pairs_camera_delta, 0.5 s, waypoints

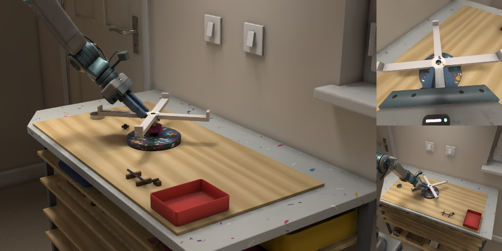R -129 -39 1659, 72 69 10, -19 33 -93, 21. Camera 599, -1 -95 -33

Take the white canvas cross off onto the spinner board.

position x=+45 y=-2 z=-49 rotation rx=-0.1 ry=+0.2 rz=-0.2 grip=-21
